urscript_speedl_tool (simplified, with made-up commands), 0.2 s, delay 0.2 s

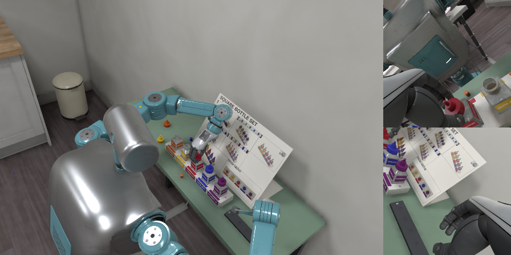R 288 939 601, 0 100 0, 52 1 86, 25, tips 15 27 124, 24 67 125, 6 66 125. L 88 989 938, 0 100 -1, 72 0 70, 27, tips 21 -25 124, 23 -70 126, 5 -64 125. Base. Camera 1092, 4 66 75, 100 -6 0

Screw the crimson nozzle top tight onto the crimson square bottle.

right: speedl(in_tool([0.000, 0.000, 0.000, 0.00, 0.00, 0.00]), a=5)
right: rq_move(188)
right: set_thumb([0.000, 0.000, 0.000])
right: set_index([0.000, 0.000, 0.000])
right: set_middle([0.000, 0.000, 0.000])
left: speedl(in_tool([0.003, -0.002, -0.103, 0.00, 0.00, -0.37]), a=5)
left: rq_move(146)
left: set_thumb([-0.009, 0.034, 0.000])
left: set_index([0.000, -0.032, 0.000])
left: set_middle([0.000, -0.039, 0.003])
set_base([0.000, 0.000, 0.00])
